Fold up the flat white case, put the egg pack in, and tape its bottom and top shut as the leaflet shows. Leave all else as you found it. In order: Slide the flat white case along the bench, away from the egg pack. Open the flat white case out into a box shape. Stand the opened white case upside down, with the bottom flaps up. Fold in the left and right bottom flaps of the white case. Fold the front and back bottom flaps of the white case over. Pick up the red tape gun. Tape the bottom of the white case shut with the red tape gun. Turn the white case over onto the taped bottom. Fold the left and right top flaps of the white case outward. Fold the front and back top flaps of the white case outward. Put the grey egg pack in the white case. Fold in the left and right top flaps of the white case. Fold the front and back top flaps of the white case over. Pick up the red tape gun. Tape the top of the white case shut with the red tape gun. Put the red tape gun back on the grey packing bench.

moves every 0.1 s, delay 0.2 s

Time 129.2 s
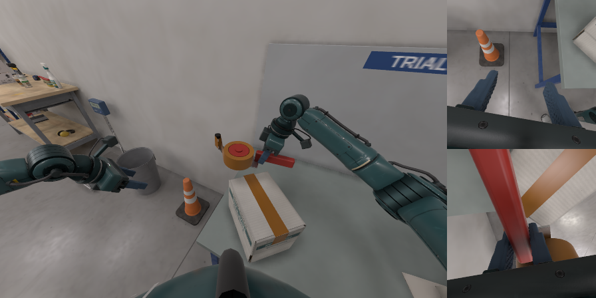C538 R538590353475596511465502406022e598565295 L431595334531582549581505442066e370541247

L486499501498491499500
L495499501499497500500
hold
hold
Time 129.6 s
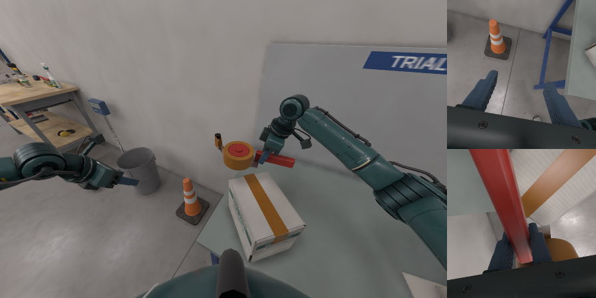C538 R538590353475596511465502406022e599565295 L424595335525583550589501454066e370540245

hold
hold
R499498499
hold
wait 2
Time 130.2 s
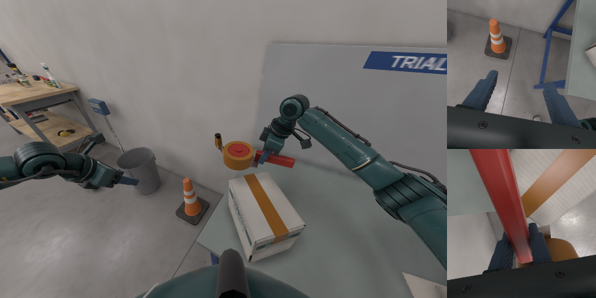C538 R538590353475596511465502406022e599565295 L424595335525583550589501454066e370540245

B500500498
B500501491
B501503481
B501504471
B502505462
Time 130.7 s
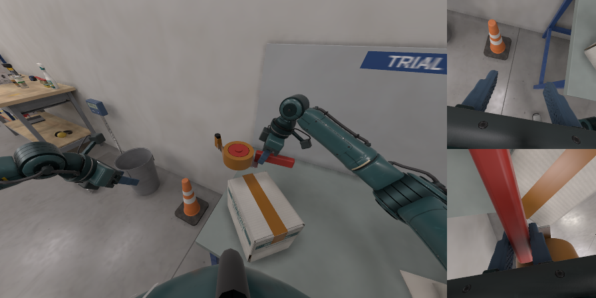C538 R538590353475596511465502406022e598565295 L424595335525583550589501454066e370541245

B502506452
B502507444
B503508438
B503509433
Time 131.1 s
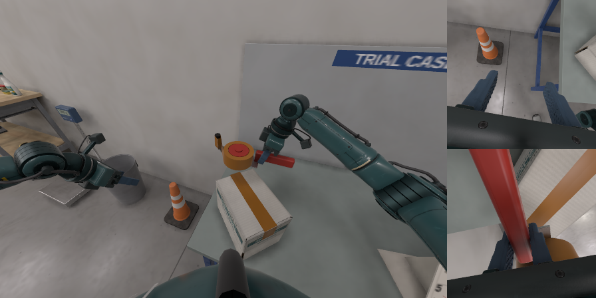C538 R538590353475596511465502406022e599565295 L424595335525583550589501454066e370541245

B503510427
B504511423
B504511420
B504510420
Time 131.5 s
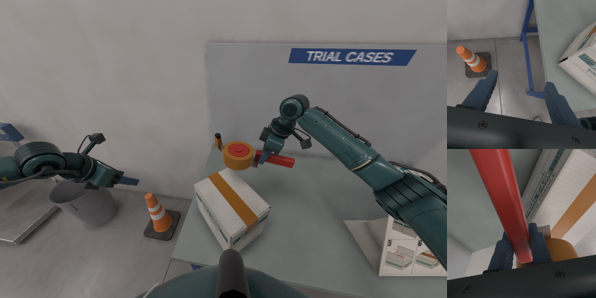C538 R538590353475596511465502406022e599565295 L424595335525583550589501454066e370541245

B504510420
B504510421
B503510423
B503510427
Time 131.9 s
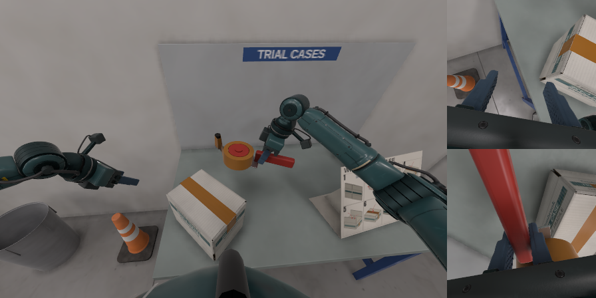C538 R538590353475596511465502406022e599565295 L424595335525583550589501454066e370541245

B503509433
B503508440
B502507447
B502506455
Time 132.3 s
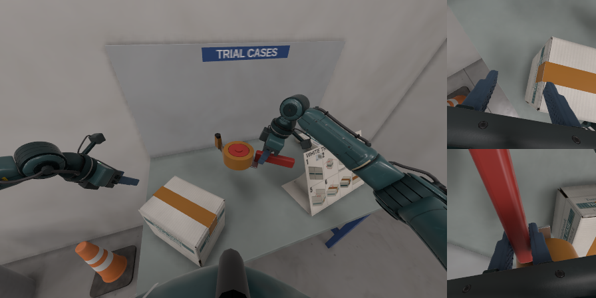C538 R538590353475596511465502406022e597565297 L424595335525583550589501454066e370541242

B502505463
B501504473
B500502483
B500501492
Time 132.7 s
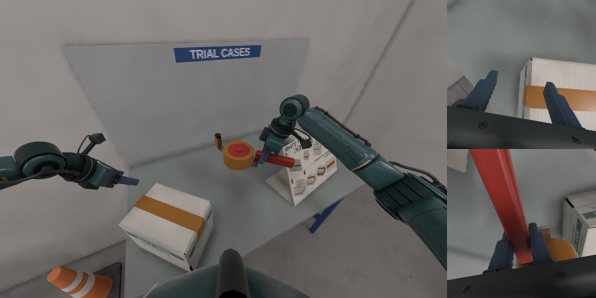C539 R538590353475596511465502406022e598565295 L424595335525583550589501454066e370540245

hold
hold
R499521499
R499543498
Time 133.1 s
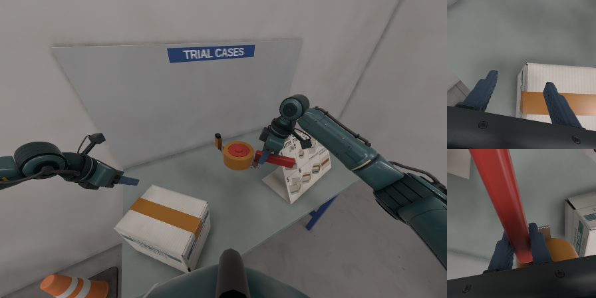C538 R538590353475596511465502406022e599565295 L424595335525583550589501454066e370540245

R500554498499500501500
R499551499
R498551498
R498551498500499501500
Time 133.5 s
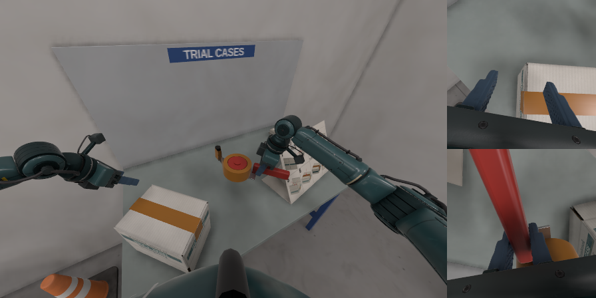C538 R537611353475596510465501406022e598574291 L424595335525583550589501454066e370540245

R499551498
R499551498499500501500
R498550498
R498547498
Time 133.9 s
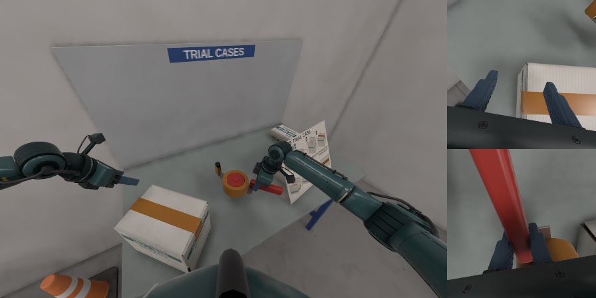C538 R537634352475596509465500406022e595582287 L424595335525583550589501454066e370540245

R499529498
R500509499
hold
hold
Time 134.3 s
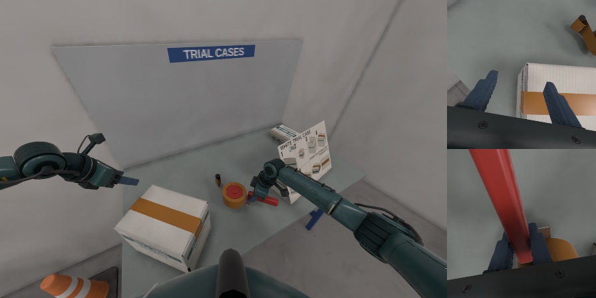C538 R536648352475597509465500406022e592587285 L424595335525583550589501454066e370540245

hold
R500509500
R500521500
R499526499
R499522500
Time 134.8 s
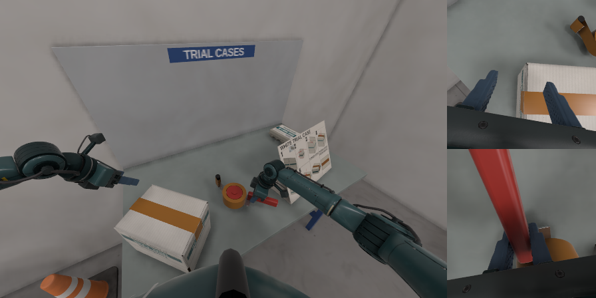C538 R536652352475597509465500406022e591588285 L424595335525583550589501454066e370540245

R499513499
hold
hold
hold
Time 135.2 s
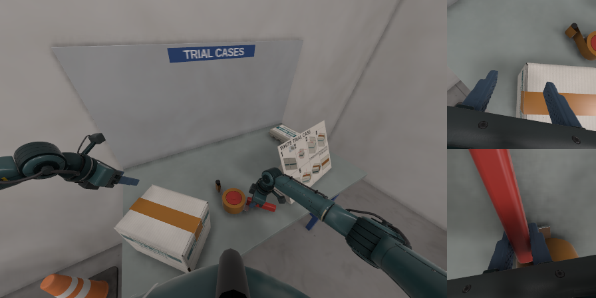C538 R536659352475596509465500406022e588590284 L424595335525583550589501454066e370540245

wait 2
R500500500
R500502500
R500503500
R500503500
R500503500
